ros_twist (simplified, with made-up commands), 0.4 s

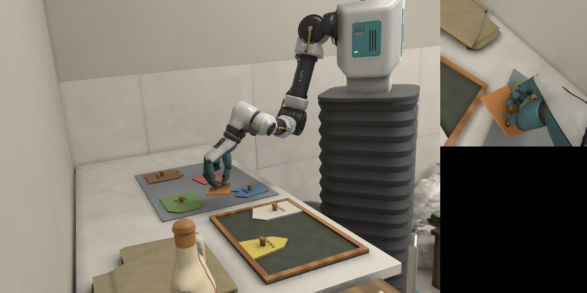R 455 -373 88, -1 0 -100, 73 -69 -1, 7, tips 15 36 125, 24 58 126, 6 60 126, -10 41 61, -21 39 55. Base. Camera 1411 165 483, -85 -47 -25, -46 88 -8

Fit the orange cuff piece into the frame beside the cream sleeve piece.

twist: {linear: {x: 0.048, y: 0.057, z: -0.002}, angular: {x: 0.00, y: 0.02, z: -0.72}}
gripper: {position: 0.000}
thumb: {thumb_x: 0.000, thumb_y: 0.000, thumb_z: 0.000}
index: {index_x: 0.000, index_y: 0.000, index_z: 0.000}
middle: {middle_x: 0.000, middle_y: 0.000, middle_z: 0.000}
ring: {ring_x: 0.000, ring_y: 0.000, ring_z: 0.000}
little: {little_x: 0.000, little_y: 0.000, little_z: 0.000}
cmd_vel: {linear: {x: 0.000, y: 0.000}, angular: {z: 0.000}}
